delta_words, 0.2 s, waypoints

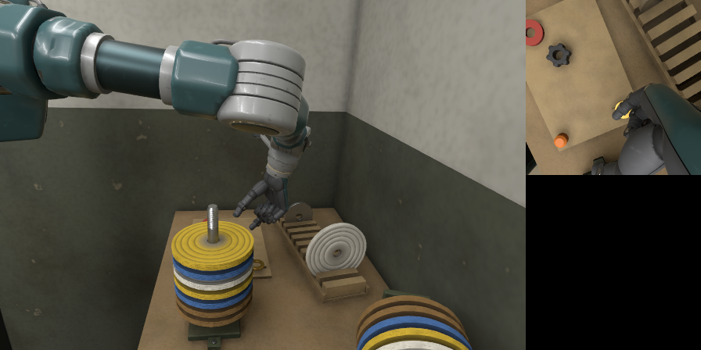R -25 382 706, -67 67 -32, 46 71 52, 40, tips 15 9 125, 15 84 126, 6 43 74, -10 40 66, -22 39 59. Base. Camera 527, 1 36 93, 100 -4 0

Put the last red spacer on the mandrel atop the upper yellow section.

R left 27 down 19 away 55 tipaway 7 ccw 20 tipright 5 close 1t500500500i500500499m499500499r500500500l500500500 B500500500
